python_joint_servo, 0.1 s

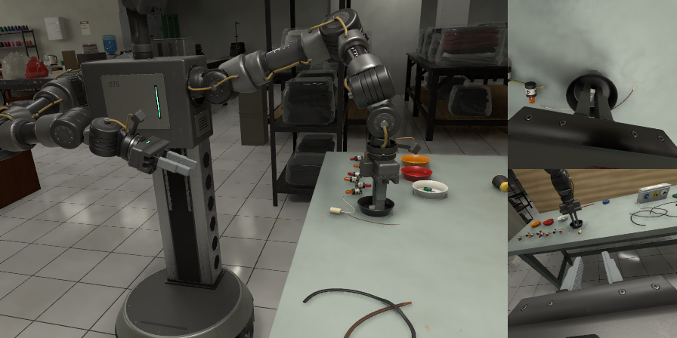R joints 79 -3 -84 96 -27 -8 -100, 411 290 141, -6 94 -35, 100 8 3, 36. L joints 3 112 -36 92 -56 21 17, 282 719 18, 0 0 -100, 96 29 0, 9. Torso joints 616. Camera 1174 671 424, -90 -27 -33, -26 96 -5
right.servo_j([1.377, -0.053, -1.458, 1.673, -0.480, -0.146, -1.744])
right.gripper.move(0.036)
left.servo_j([0.054, 1.958, -0.636, 1.607, -0.981, 0.366, 0.299])
left.gripper.move(0.009)
torso.move(0.616)

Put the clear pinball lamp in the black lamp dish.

left.servo_j([0.051, 1.958, -0.634, 1.604, -0.982, 0.369, 0.298])
left.gripper.move(0.022)
